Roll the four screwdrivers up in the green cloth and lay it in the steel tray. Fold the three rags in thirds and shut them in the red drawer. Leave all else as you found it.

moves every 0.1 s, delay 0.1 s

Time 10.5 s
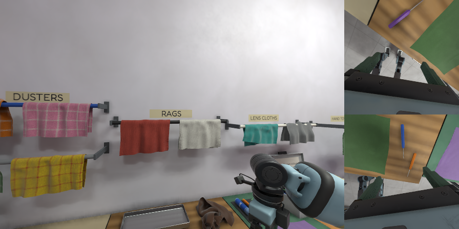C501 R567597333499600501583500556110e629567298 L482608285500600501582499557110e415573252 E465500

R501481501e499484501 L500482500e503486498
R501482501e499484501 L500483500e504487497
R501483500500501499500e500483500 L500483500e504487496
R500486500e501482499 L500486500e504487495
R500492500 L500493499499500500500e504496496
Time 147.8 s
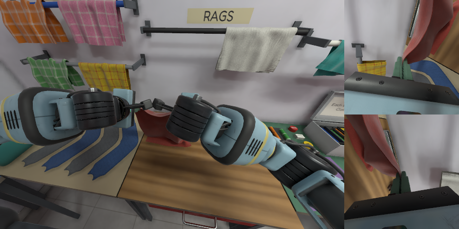C541 R513571333512557581508418556002e577574284 L467570341512557581491582443002e385552292 E508540

R498519478489501502500e508481503 L497521478488500502500
R498522478487500502500e506488502 L497522478487500502500
R497522478486500502500e503494501 L497522478487500502500
R496522478487500502500e501499500 L497522478487500502500
R496522478487500502500e500502499 L497522478487500501500
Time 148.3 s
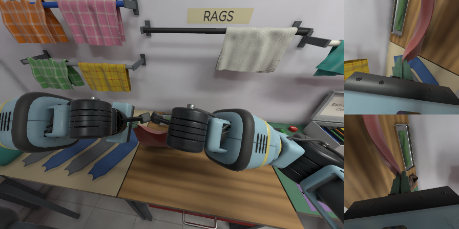C541 R511583321510574567510432573002e580568285 L466582329510574567488568427002e384553291 E508540

R497523478486500502500e501503499 L497523478486500502500
R497522479486500502500e502501499 L497522478486500502500
R497522479487500502500e503499500 L497522478487500502500
R497522479488500502500e504499500 L497522478488500502500
R496522479489500502500e504499499 L497521479489500502500
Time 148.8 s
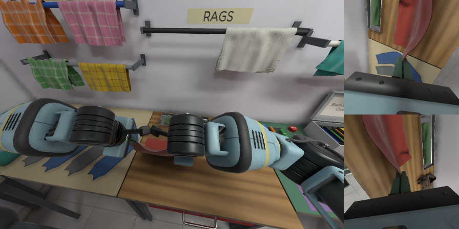C541 R510595310508588547512452587002e580568284 L464594317507588547486548413002e384556291 E508540

R497520479489500502500e503498499 L497520479489500501500
R497520479489500502500e504497500 L497521479489500501500
R497521480489500502500e503498500 L497522479489500501500
R497520480489500502500e503496500 L498520479490500502500
R497520480490500502500e503498499 L498520479490500502500
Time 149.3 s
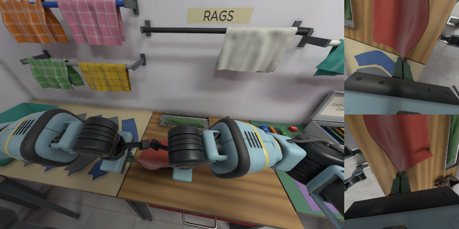C541 R508606298505596529514471595002e582567284 L462605306505596529485529405002e383560289 E508540

R497520480490500502500e502499499 L497520480490500501500
R497520480490500502500e501498500 L497520480490500501500
R497520480490500501500e500504499 L497520480490500501500
R497520481491500501500e500512497 L497519480491500501500
R497520481491500501500e500515496 L497519481491500501500
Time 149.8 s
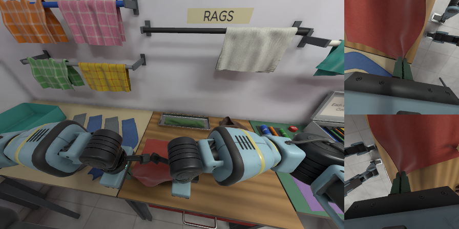C541 R506617287502599511514489598002e583567284 L461616295502599511485511402002e383565288 E508540

R497519482492500501500 L498518481492500501500
R498511489495500501500 L499511489495500501500
R500504496 L500504496
hold
R500500500 L500500500
